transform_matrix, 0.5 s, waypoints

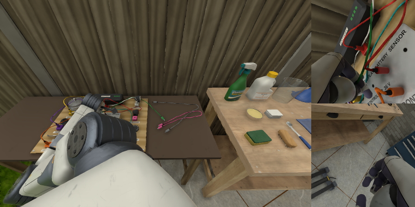R 392 -471 1092, 0 0 -100, 100 0 0, 6, tips 18 32 106, 18 62 108, 7 44 74, -10 40 66, -22 39 59. L 43 675 885, -41 17 -90, -52 -85 8, 0, tips 7 -56 120, 20 -35 118, 6 -48 70, -10 -40 60, -21 -39 55. Base. Head 58 43. Camera 93 70 1448, 38 62 -69, 85 -52 0
right matrix: 0.001 1.000 -0.005 0.392 1.000 -0.001 -0.003 -0.471 -0.003 -0.005 -1.000 1.092; gripper: 0.006; thumb: 0.018 0.032 0.106; index: 0.018 0.062 0.108; middle: 0.007 0.044 0.074; ring: -0.010 0.040 0.066; little: -0.022 0.039 0.059
left matrix: 0.750 -0.521 -0.409 0.043 -0.497 -0.851 0.171 0.675 -0.436 0.075 -0.897 0.885; gripper: 0.000; thumb: 0.007 -0.056 0.120; index: 0.020 -0.035 0.118; middle: 0.006 -0.048 0.070; ring: -0.010 -0.040 0.060; little: -0.021 -0.039 0.055
base: 0.000 0.000 0.000
head: 1.020 0.759

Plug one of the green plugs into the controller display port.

right matrix: 0.001 1.000 -0.004 0.392 1.000 -0.001 -0.003 -0.471 -0.003 -0.004 -1.000 1.092; gripper: 0.007; thumb: 0.018 0.031 0.106; index: 0.018 0.062 0.107
left matrix: 0.752 -0.518 -0.407 0.043 -0.494 -0.852 0.173 0.676 -0.436 0.070 -0.897 0.885; thumb: 0.020 -0.087 0.101; index: 0.025 -0.012 0.100; middle: 0.006 -0.047 0.067; ring: -0.010 -0.041 0.057; little: -0.021 -0.040 0.052
base: 0.000 0.000 0.001
head: 1.018 0.759
